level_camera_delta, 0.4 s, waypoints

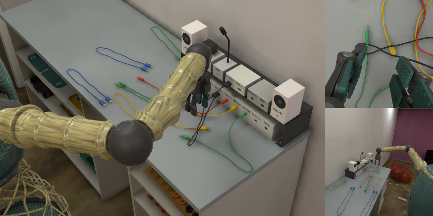R 71 1188 1274, -3 100 4, 71 -1 70, 46. Base. Camera 2202, -3 68 73, 100 4 0

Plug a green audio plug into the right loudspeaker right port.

R487613486499457500500 B500500500
